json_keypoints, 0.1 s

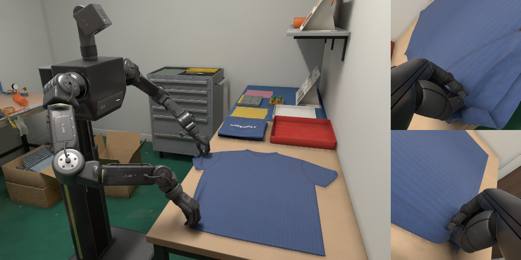R 568 -250 818, 0 0 -100, 100 0 0, 0, tips 8 39 101, 17 45 105, 2 51 105, -11 44 103, -23 44 91. L 462 261 821, 0 0 -100, -100 0 0, 0, tips 13 -41 101, 21 -46 105, 3 -44 103, -10 -41 102, -23 -43 92. Base. Camera 855 -1033 1496, -29 88 -37, 95 31 -2
{"right": {"points": [568.6, -249.3, 938.1, 558.3, -249.5, 818.1, 578.3, -249.6, 818.1], "thumb": [7.5, 39.3, 101.2], "index": [17.2, 45.3, 104.6], "middle": [2.1, 50.6, 105.4], "ring": [-10.6, 43.8, 102.8], "little": [-23.2, 44.4, 91.4]}, "left": {"points": [462.3, 260.5, 940.6, 451.8, 260.7, 820.6, 471.8, 260.6, 820.5], "thumb": [12.5, -41.4, 101.3], "index": [21.2, -46.4, 105.2], "middle": [3.1, -44.2, 103.5], "ring": [-10.2, -41.3, 102.2], "little": [-23.1, -42.6, 91.8]}, "base": [0.0, 0.0, 0.000]}

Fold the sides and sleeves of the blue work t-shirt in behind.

{"right": {"points": [546.2, -249.6, 941.5, 535.5, -249.5, 821.6, 555.5, -249.6, 821.5], "thumb": [17.4, 64.2, 85.8], "index": [16.5, 29.4, 96.9], "middle": [3.7, 39.1, 100.4], "ring": [-10.4, 43.1, 102.4], "little": [-23.1, 44.3, 91.4]}, "left": {"points": [441.4, 260.5, 945.6, 430.8, 260.7, 825.6, 450.8, 260.6, 825.6], "thumb": [16.9, -64.5, 87.1], "index": [16.2, -29.8, 97.4], "middle": [3.7, -37.3, 100.5], "ring": [-10.2, -42.1, 102.2], "little": [-23.0, -43.0, 91.8]}, "base": [0.2, -0.1, 0.000]}
